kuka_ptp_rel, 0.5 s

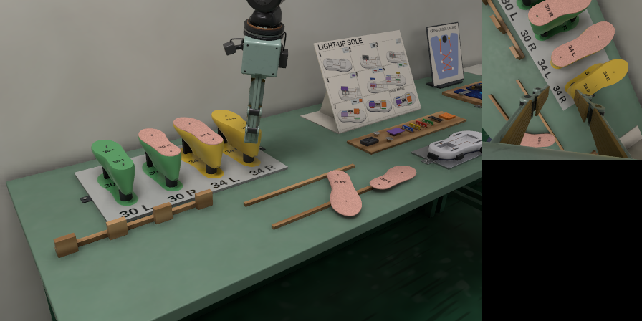R joints 60 36 95 -9 41 -17, 429 -755 144, -1 -18 -98, -60 -79 15, 70. Torso joints 27. Camera 1027 97 570, -49 -75 -45, -83 55 0

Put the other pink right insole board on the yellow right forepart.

PTP_REL {A1 3.66, A2 -1.95, A3 5.63, A4 8.86, A5 2.97, A6 -42.34}
